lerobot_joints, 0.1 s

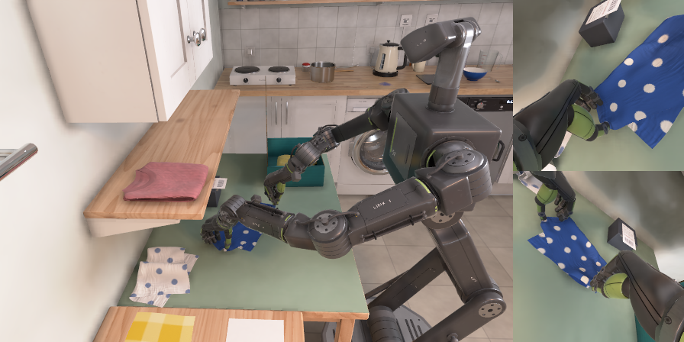R joints 46 31 -63 118 19 -101 76, 458 -114 907, 0 -1 -100, 97 -23 0, 0, tips 13 43 125, 21 46 124, 4 50 126, -13 47 122, -28 49 109. L joints 66 13 -76 51 73 -46 -11, 634 30 845, -1 1 -100, -71 70 1, 36, tips 15 -21 124, 21 -72 125, 3 -72 126, -13 -72 122, -28 -74 109. Torso joints 459. Base. Camera 463 883 1625, 5 -86 -51, -100 -4 -3
{"right_j1.pos": 46.1, "right_j2.pos": 31.1, "right_j3.pos": -62.5, "right_j4.pos": 117.9, "right_j5.pos": 19.3, "right_j6.pos": -101.2, "right_j7.pos": 76.1, "right_grip.pos": 0, "right_thumb_x.pos": 13.1, "right_thumb_y.pos": 42.8, "right_thumb_z.pos": 125.1, "right_index_x.pos": 21.2, "right_index_y.pos": 46.1, "right_index_z.pos": 124.2, "right_middle_x.pos": 4.1, "right_middle_y.pos": 50.0, "right_middle_z.pos": 126.4, "right_ring_x.pos": -12.8, "right_ring_y.pos": 46.9, "right_ring_z.pos": 121.6, "right_little_x.pos": -28.0, "right_little_y.pos": 49.1, "right_little_z.pos": 109.3, "left_j1.pos": 66.2, "left_j2.pos": 13.1, "left_j3.pos": -76.4, "left_j4.pos": 51.3, "left_j5.pos": 73.3, "left_j6.pos": -45.6, "left_j7.pos": -10.6, "left_grip.pos": 37, "left_thumb_x.pos": 15.0, "left_thumb_y.pos": -21.2, "left_thumb_z.pos": 124.3, "left_index_x.pos": 21.0, "left_index_y.pos": -71.6, "left_index_z.pos": 125.5, "left_middle_x.pos": 3.5, "left_middle_y.pos": -72.3, "left_middle_z.pos": 125.7, "left_ring_x.pos": -12.6, "left_ring_y.pos": -72.5, "left_ring_z.pos": 121.6, "left_little_x.pos": -27.6, "left_little_y.pos": -74.5, "left_little_z.pos": 109.4, "t1.pos": 458.5, "forward.pos": 0.0, "left.pos": 0.0, "turn_left.pos": 0.0}

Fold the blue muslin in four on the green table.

{"right_j1.pos": 46.1, "right_j2.pos": 31.1, "right_j3.pos": -62.6, "right_j4.pos": 117.9, "right_j5.pos": 19.3, "right_j6.pos": -101.2, "right_j7.pos": 76.0, "right_grip.pos": 0, "right_thumb_x.pos": 20.4, "right_thumb_y.pos": 83.8, "right_thumb_z.pos": 102.0, "right_index_x.pos": 18.5, "right_index_y.pos": 26.5, "right_index_z.pos": 113.7, "right_middle_x.pos": 4.8, "right_middle_y.pos": 35.8, "right_middle_z.pos": 119.0, "right_ring_x.pos": -12.7, "right_ring_y.pos": 46.4, "right_ring_z.pos": 121.5, "right_little_x.pos": -27.9, "right_little_y.pos": 49.6, "right_little_z.pos": 109.3, "left_j1.pos": 65.7, "left_j2.pos": 12.8, "left_j3.pos": -76.9, "left_j4.pos": 51.5, "left_j5.pos": 72.0, "left_j6.pos": -44.8, "left_j7.pos": -9.7, "left_grip.pos": 38, "left_thumb_x.pos": 15.2, "left_thumb_y.pos": -21.2, "left_thumb_z.pos": 124.1, "left_index_x.pos": 20.7, "left_index_y.pos": -72.0, "left_index_z.pos": 124.8, "left_middle_x.pos": 2.7, "left_middle_y.pos": -72.7, "left_middle_z.pos": 125.5, "left_ring_x.pos": -12.5, "left_ring_y.pos": -72.2, "left_ring_z.pos": 121.7, "left_little_x.pos": -27.7, "left_little_y.pos": -74.4, "left_little_z.pos": 109.4, "t1.pos": 458.5, "forward.pos": -0.1, "left.pos": -0.1, "turn_left.pos": 0.0}
